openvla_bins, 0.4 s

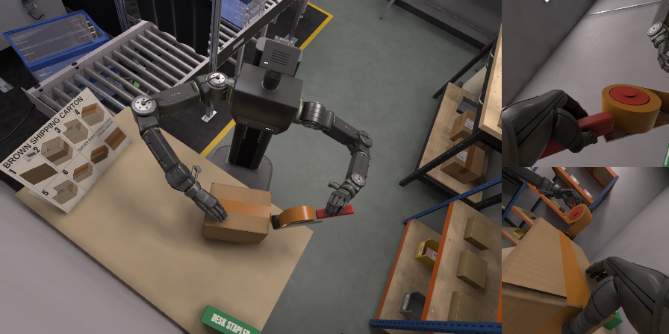R -138 166 1052, 16 65 74, 82 33 -47, 81, tips 13 -7 102, 18 90 104, 3 90 105, -11 90 102, -23 86 86. L 278 165 1001, -55 81 -20, 32 42 85, 16, tips 11 -21 104, 15 -50 105, 2 -50 105, -10 -49 99, -24 -48 91. Base. Camera 1972, 18 -47 -87

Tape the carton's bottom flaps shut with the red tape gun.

128 128 128 128 128 128 220 128 128 128 128 128 128 128 128 128 128 128 128 128 128 128 128 128 128 128 128 128 2 128 128 128 128 128 128 128 128 128 128 128 128 129 128 128 128 128 128
